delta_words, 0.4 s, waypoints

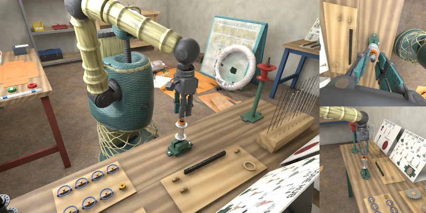R 91 418 656, 0 100 -1, -39 1 92, 25. Base. Camera 622, 0 52 85, 100 0 0

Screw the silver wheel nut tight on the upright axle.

R left 11 up 50 away 12 tipaway 0 open 35 B500500500
